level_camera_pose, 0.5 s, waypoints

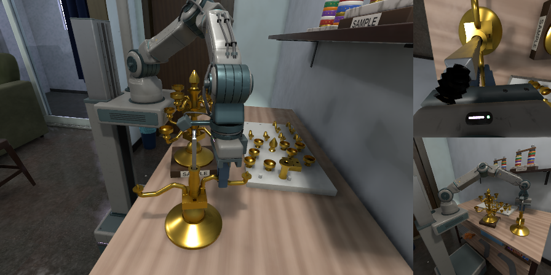R 47 300 375, 1 100 0, -12 0 99, 11. Base. Camera 439, 2 45 89, 100 -3 0
R512575344501600500488500599011 B500500500

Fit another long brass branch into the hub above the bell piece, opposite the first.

R512578344500600500489500599000
